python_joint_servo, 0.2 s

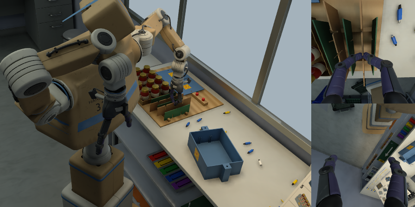R joints 153 31 -104 118 -84 56 83, 267 -221 510, 0 0 -100, 0 100 0, 126, tips 0 -74 146, 0 74 147. L joints 87 111 -131 109 -47 -12 -123, 83 567 85, 0 1 -100, 90 -43 0, 0, tips 0 7 145, 0 -7 145. Torso joints 649. Base. Camera 741 -852 1222, -39 71 -59, 85 52 7
right.servo_j([2.669, 0.542, -1.824, 2.052, -1.461, 0.977, 1.443])
right.gripper.move(0.126)
right.move_thumb(0.000, -0.074, 0.146)
right.move_index(0.000, 0.074, 0.147)
left.servo_j([1.520, 1.937, -2.294, 1.899, -0.818, -0.216, -2.147])
left.gripper.move(0.000)
left.move_thumb(0.000, 0.007, 0.145)
left.move_index(0.000, -0.007, 0.145)
torso.move(0.649)
base.move(0.000, 0.000, 0.000)

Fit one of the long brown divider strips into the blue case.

right.servo_j([2.668, 0.542, -1.824, 2.053, -1.461, 0.976, 1.443])
left.servo_j([1.464, 2.013, -2.031, 2.019, -1.040, -0.196, -2.070])
left.move_thumb(0.000, -0.002, 0.141)
left.move_index(0.000, 0.006, 0.139)
